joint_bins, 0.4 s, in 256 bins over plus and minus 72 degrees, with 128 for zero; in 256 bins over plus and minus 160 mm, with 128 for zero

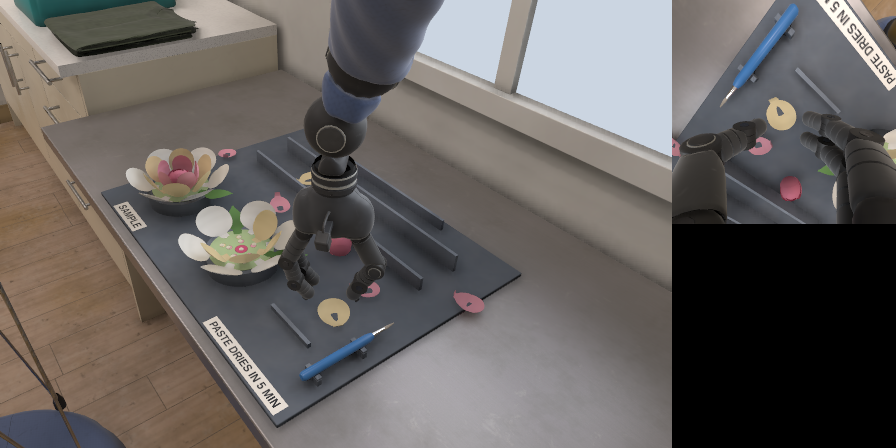R joints 71 86 -118 117 -47 -21 5, 391 -585 67, 1 0 -100, -32 95 -1, 45, tips 0 -34 176, 15 33 178, -15 33 178. Torso joints 921. Base. Camera -132 -900 634, 69 41 -60, 53 -85 3

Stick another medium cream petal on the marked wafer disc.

125 128 132 128 127 128 178 83 128 126 128 128 130 128 128 128 128 128 128 128 128
